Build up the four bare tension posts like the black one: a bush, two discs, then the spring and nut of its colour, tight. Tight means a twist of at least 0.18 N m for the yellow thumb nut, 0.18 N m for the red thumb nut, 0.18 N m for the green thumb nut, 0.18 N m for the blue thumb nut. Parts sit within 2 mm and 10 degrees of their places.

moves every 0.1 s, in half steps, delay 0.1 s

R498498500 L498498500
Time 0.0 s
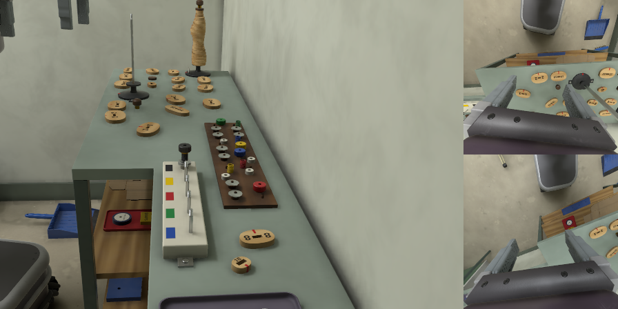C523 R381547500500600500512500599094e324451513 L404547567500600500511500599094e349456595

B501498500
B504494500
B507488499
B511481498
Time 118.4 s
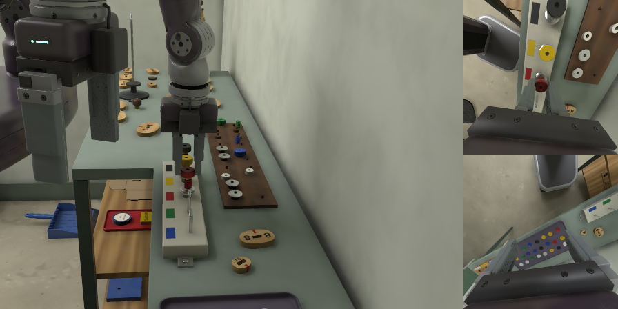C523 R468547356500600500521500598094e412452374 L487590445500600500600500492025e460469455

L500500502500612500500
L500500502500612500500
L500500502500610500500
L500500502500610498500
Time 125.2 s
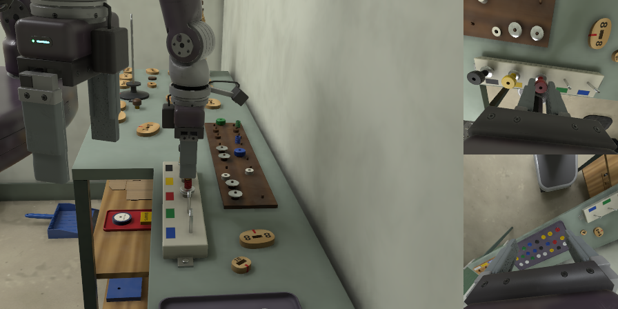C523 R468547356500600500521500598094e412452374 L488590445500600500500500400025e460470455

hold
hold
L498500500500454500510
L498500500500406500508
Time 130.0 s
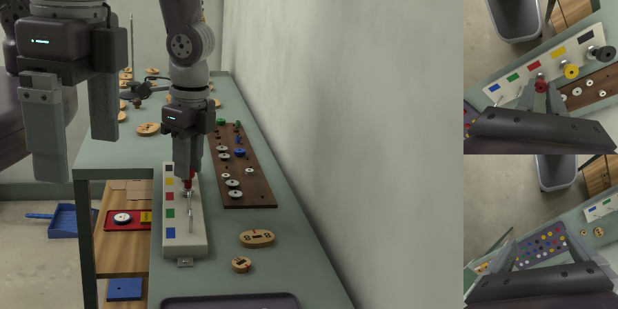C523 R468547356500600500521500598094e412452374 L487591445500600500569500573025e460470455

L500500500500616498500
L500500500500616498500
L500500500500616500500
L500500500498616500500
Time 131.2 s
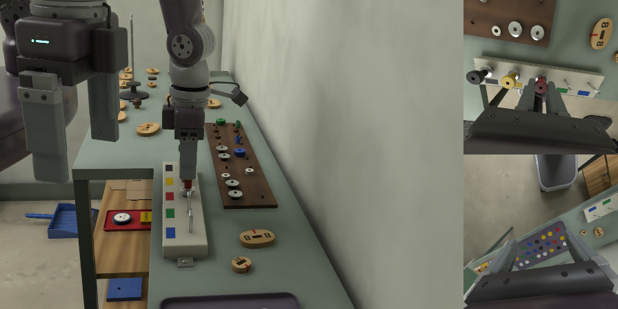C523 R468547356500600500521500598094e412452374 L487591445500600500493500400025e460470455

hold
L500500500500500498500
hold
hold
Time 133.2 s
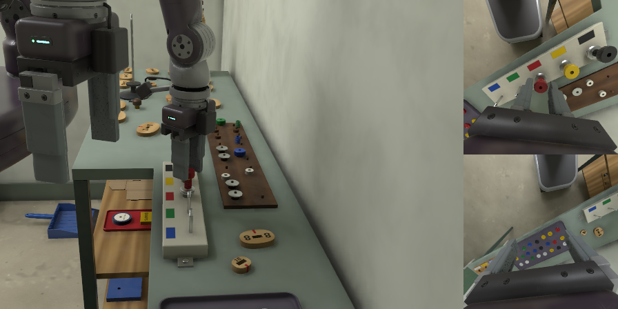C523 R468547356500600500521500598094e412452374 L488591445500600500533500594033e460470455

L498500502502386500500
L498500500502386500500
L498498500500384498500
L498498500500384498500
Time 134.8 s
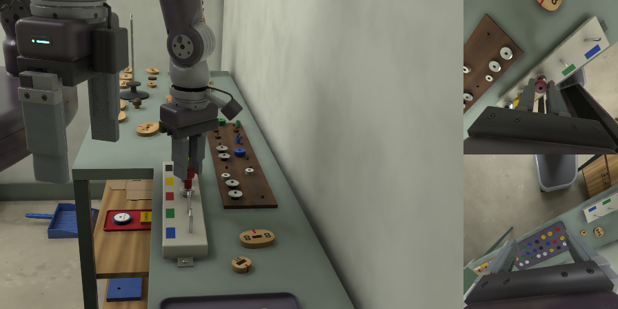C523 R468547356500600500521500598094e412452374 L488591445500600500423500436025e460470455

L498498502500616500500
L498498502500616500500
L500498502500616500500
L500498502500614500500
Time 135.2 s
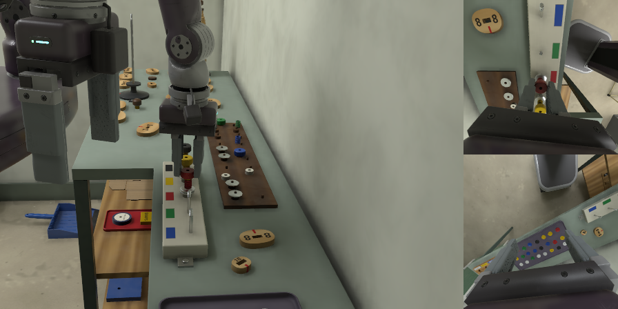C523 R468547356500600500521500598094e412452374 L487591445500600500403500525025e460470455

L500498502500614500500
L500498502500616500500
L500498502500616500500
L500498502500616500500
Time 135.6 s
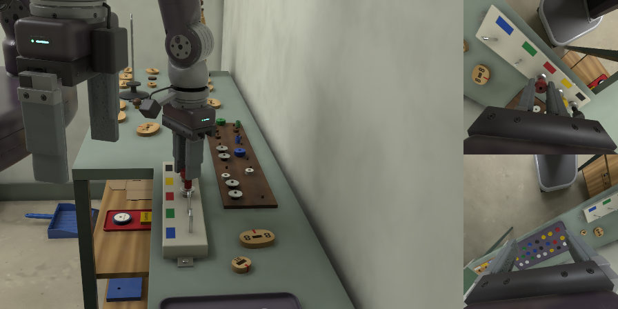C523 R468547356500600500521500598094e412452374 L487591445500600500453500588025e460470455

L500498502500614500500
L500500500500614500500
L500500500500616500500
L500500500500614500500
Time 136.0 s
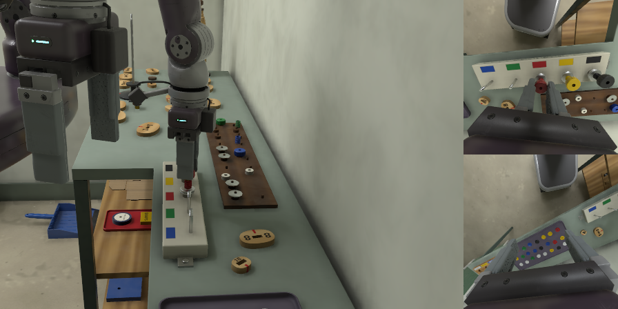C523 R468547356500600500521500598094e412452374 L487591445500600500534500594025e460470455

L500500500500616500500
L500500500498614500500
L500500500498614500500
L500500500500616500500
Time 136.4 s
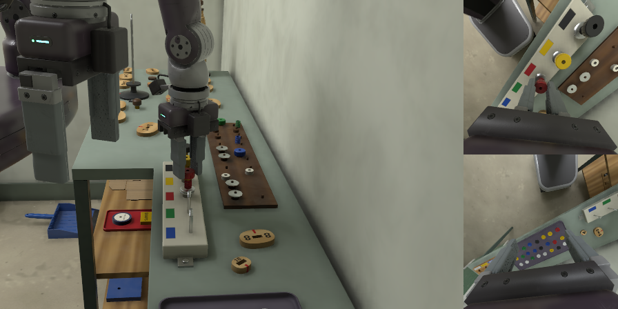C523 R468547356500600500521500598094e412452374 L487591445500600500592500538025e460470455

L500500500500616500500
L500500500500614500500
L500500500500616500500
L500500500500616500500
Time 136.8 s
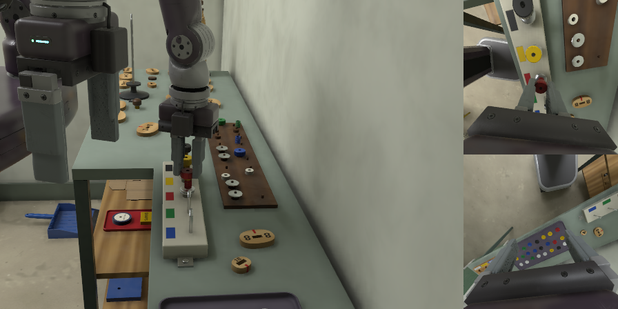C523 R468547356500600500521500598094e412452374 L488591445500600500590500457025e460470455

L498500500500614500500
L498500500498614500500
L498500500498616500500
L498500500500606500500
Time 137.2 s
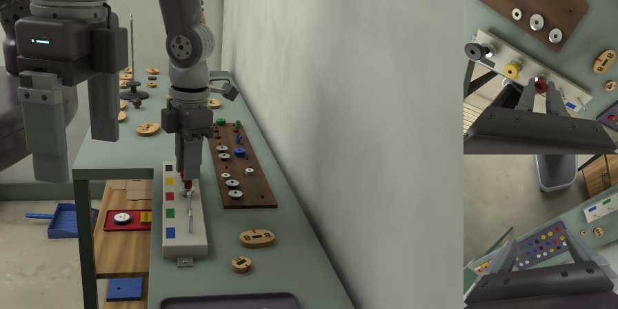C523 R468547356500600500521500598094e412452374 L488591445500600500528500404025e460470455

L498500500500568500500
L498500500500528500500
hold
hold
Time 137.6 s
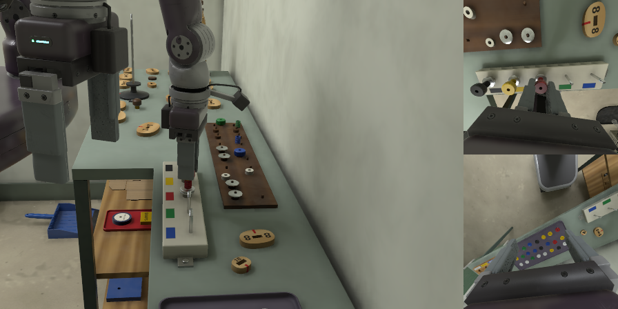C523 R468547356500600500521500598094e412452374 L488591445500600500488500401025e460470455

L498500500500454500510
L498500500500406500508
L498498500500386500500
L498498500500384500500
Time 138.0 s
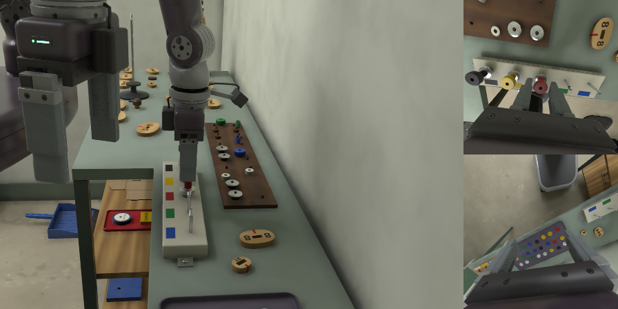C523 R468547356500600500521500598094e412452374 L488591445500600500530500405033e460471455

L498498500502384500500
L500498502502386500500
L500498500500384500500
L498498500500384500500
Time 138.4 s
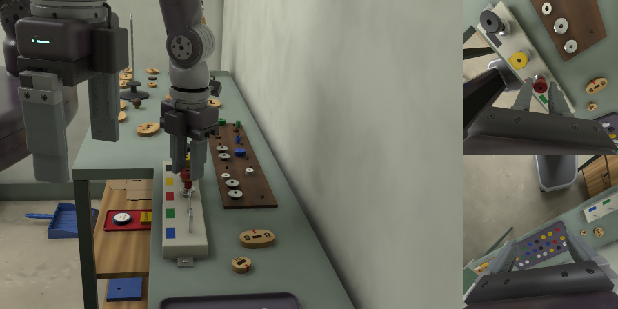C523 R468547356500600500521500598094e412452374 L488591445500600500591500457033e460471455

L498498500502384500500
L498498500502386500500
L498500500500386500500
L498500500500384500500
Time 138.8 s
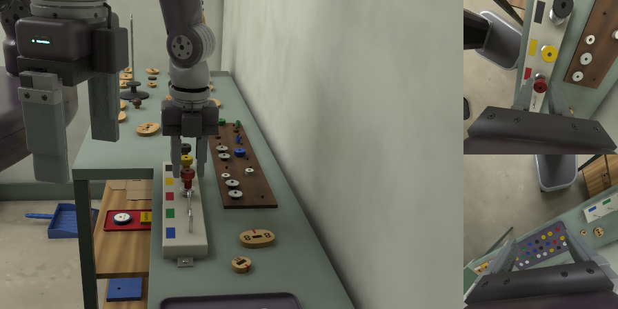C523 R468547356500600500521500598094e412452374 L488591445500600500596500529033e460470455

L498498502500384500500
L498498500500384500500
L498498500502384500500
L498500500502386500500
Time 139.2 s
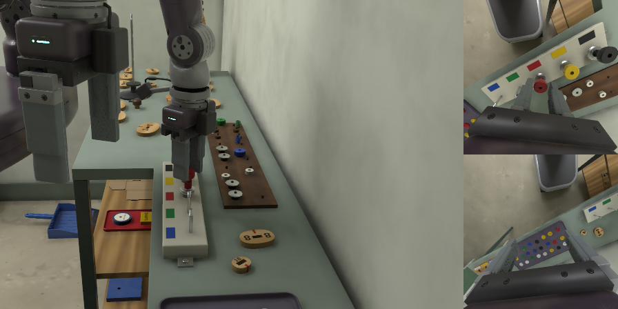C523 R468547356500600500521500598094e412452374 L488591445500600500532500595033e460471455

L498500500500386500500
L498498500500386498500
L498498500500384498500
L498498500500384500500
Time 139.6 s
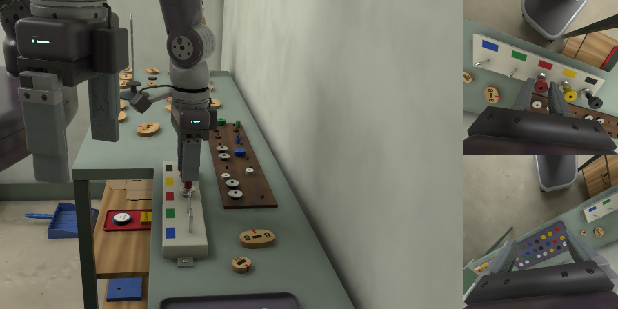C523 R468547356500600500521500598094e412452374 L488591445500600500452500588033e460470455

L498498502500384500500
L500498500500384500500
L498498500500384500500
L498498500502386500500
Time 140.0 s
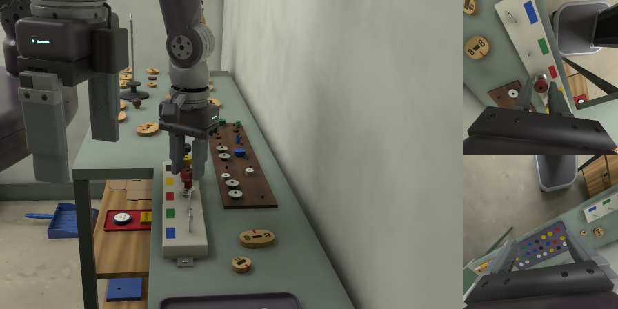C523 R468547356500600500521500598094e412452374 L488591445500600500403500523033e460470455

L498500500502386500500
L498500500500386500500
L498498500500384500500
L498498502500400500467
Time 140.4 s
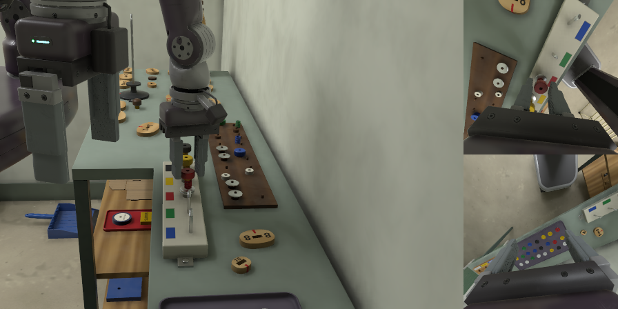C523 R468547356500600500521500598094e412452374 L488591445500600500417499444033e461471455

L498498500500474498500
L498500500500554498500
L498500500500598500500
L498500502500606500500
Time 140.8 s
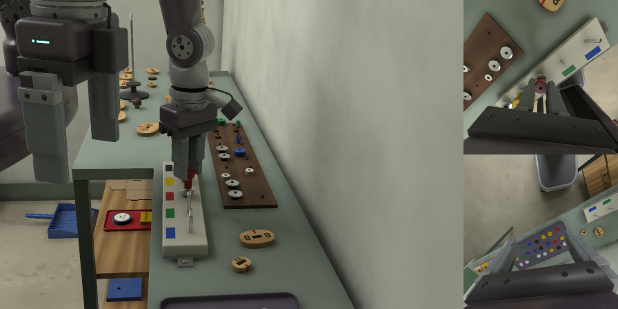C523 R468547356500600500521500598094e412452374 L488591445500600500419500441024e460471455

L498500502500606500500
L500500502500606500500
L500500502500606500500
L500500502500606500500
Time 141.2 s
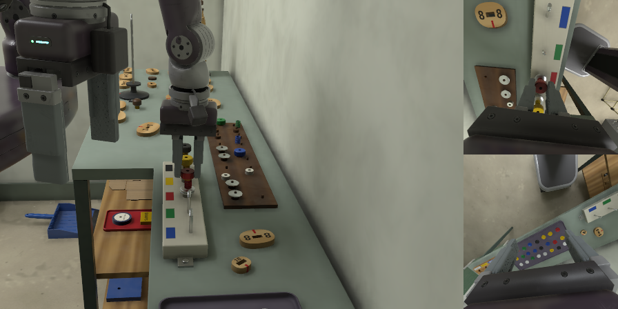C523 R468547356500600500521500598094e412452374 L487591445500600500401500514024e460471455

L500500502500606500500
L500500502498606500500
L500500500498606500500
L500500500500604500500
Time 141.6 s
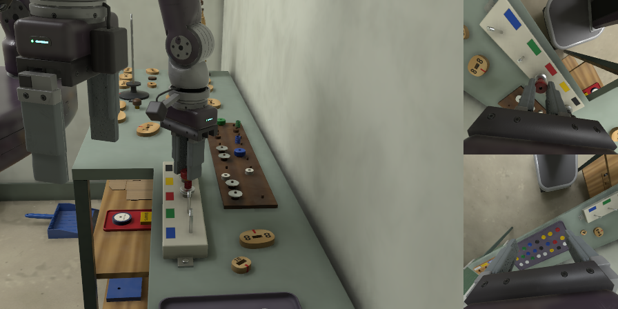C523 R468547356500600500521500598094e412452374 L487591445500600500438500579024e460471455

L500500500500606500500
L500500500500606500500
L500500500500606500500
L500500500500606500500
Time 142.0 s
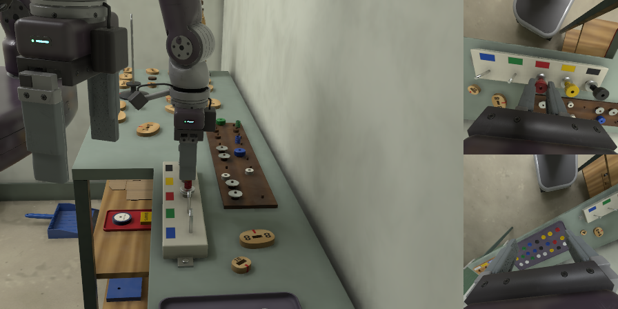C523 R468547356500600500521500598094e412452374 L487591445500600500501500600024e460471455

L500500500498606500500
L500500500498602500500
L500500500500586500500
L500500500500566500500
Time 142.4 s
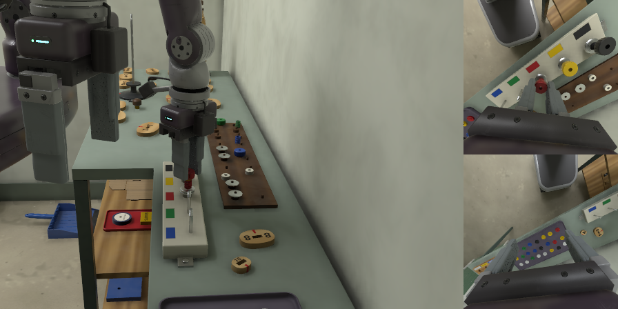C523 R468547356500600500521500598094e412452374 L487591445500600500569500572024e460471455

L500500500498558500500
L500500500498554500500
L500500500498554500500
L500500500498554500500
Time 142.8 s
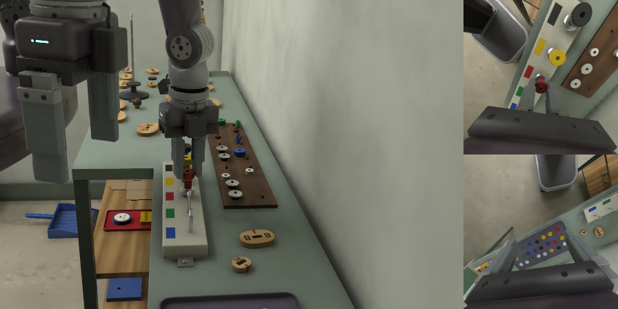C523 R468547356500600500521500598094e412452374 L487591445500600500594500535024e460471455

L500500500498556500500
L500500500500556500500
L500500500500554500500
L500500500500554500500
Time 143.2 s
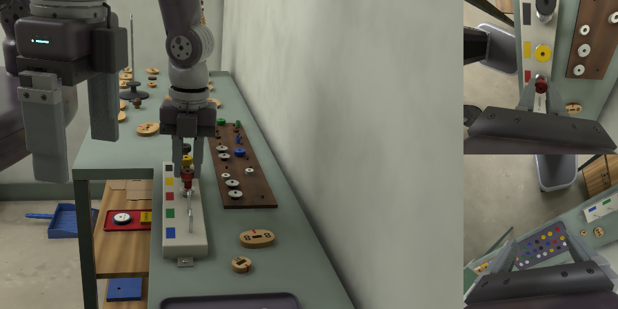C523 R468547356500600500521500598094e412452374 L487591445500600500600500490024e460471455

L500500500500554500500
L500500500500556500500
L500500500500554500500
L500500500500554500500
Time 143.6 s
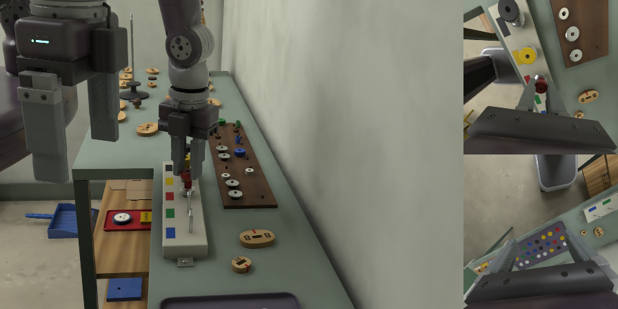C523 R468547356500600500521500598094e412452374 L488591445500600500588500453024e460471455

L498498500500494500500
hold
hold
hold
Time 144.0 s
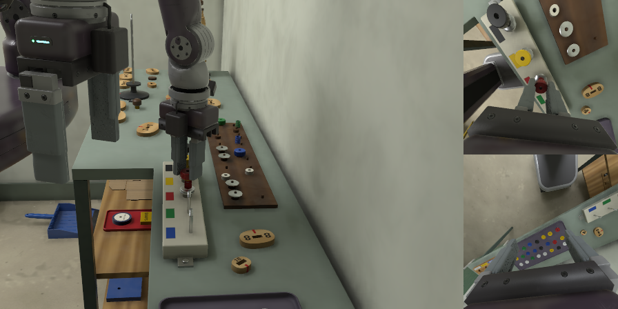C523 R468547356500600500521500598094e412452374 L488591445500600500587500450024e460471455

hold
L500498500500512500500
L500498500500524500500
L500498500500522500500
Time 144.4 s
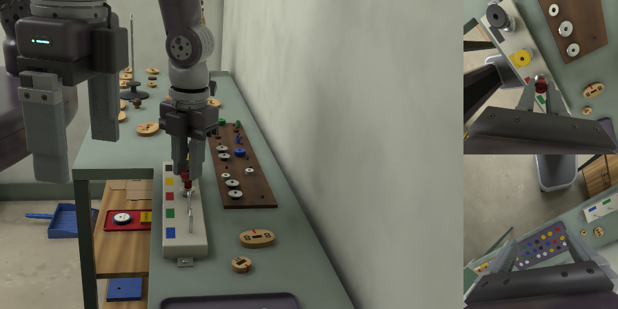C523 R468547356500600500521500598094e412452374 L488591445500600500583500444024e460471455

hold
hold
L498498500500516500500
L498498500500528500500
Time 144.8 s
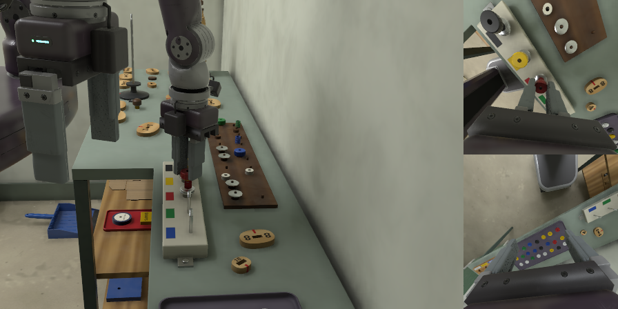C523 R468547356500600500521500598094e412452374 L488591445500600500579500438024e460471455

L498498500500524500500
hold
hold
L500498500500502500511
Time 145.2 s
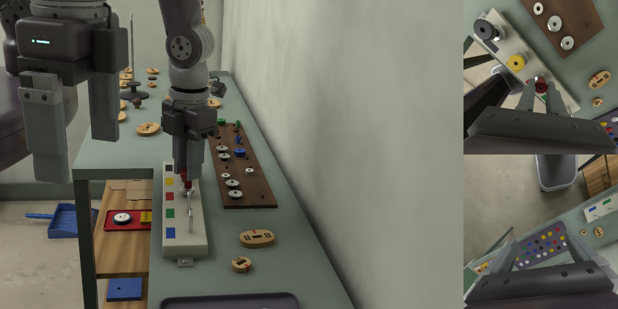C523 R468547356500600500521500598094e412452374 L488591445500600500572500431024e460471455

hold
hold
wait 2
L497500503
hold
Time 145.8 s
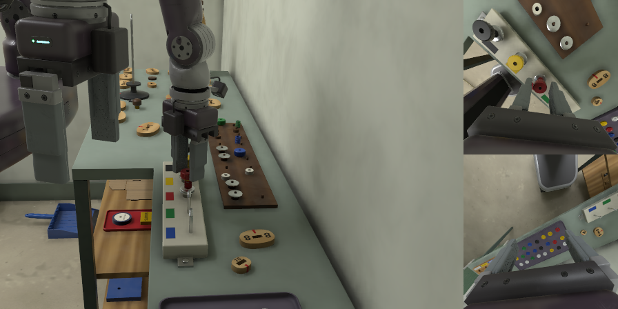C523 R468547356500600500521500598094e412452374 L488591445500600500572500430035e460471455

hold
hold
L500480502
L506462509500496498500
